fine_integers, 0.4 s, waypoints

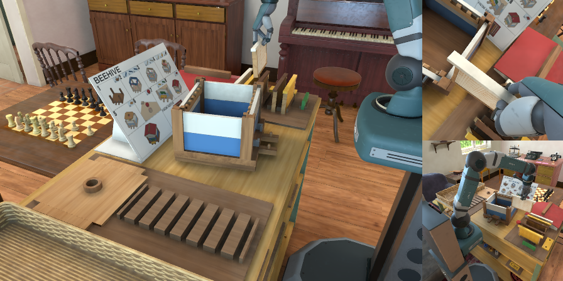R 472 -174 297, -60 1 -80, 80 -2 -60, 0, tips 21 77 98, 23 118 118, 5 40 64. Base. Camera 192 964 611, 35 -77 -53, -91 -42 0
47224,-17382,29750,-18661,-18309,6123,0,2068,7698,9812,2285,11813,11843,528,4034,6351,0,0,0

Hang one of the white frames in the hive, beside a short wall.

47817,-17284,30109,-15922,-21382,7155,0,2114,8074,9422,2255,11419,12042,531,4038,6348,15,0,1
